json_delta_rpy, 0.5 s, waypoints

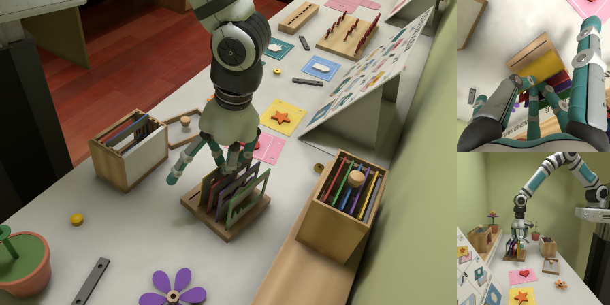R 581 232 110, 0 0 -100, 100 7 0, 2, tips 0 -7 146, 102 -33 139, 6 8 148, -6 8 147, -101 -33 138. Camera 879 -114 593, -46 54 -70, 69 71 10

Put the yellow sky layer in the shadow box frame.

{"arm": {"position": {"x": -20.2, "y": -10.1, "z": 37.1}, "rotation": {"roll": -0.3, "pitch": -0.1, "yaw": 0.7}, "grip": 0.00, "thumb": {"thumb_x": 0.0, "thumb_y": 7.0, "thumb_z": -3.9}, "index": {"index_x": -5.6, "index_y": 2.0, "index_z": 3.6}, "middle": {"middle_x": -7.0, "middle_y": -7.9, "middle_z": -5.9}, "ring": {"ring_x": 6.0, "ring_y": -8.0, "ring_z": -5.7}, "little": {"little_x": 10.5, "little_y": 2.7, "little_z": 6.2}}}
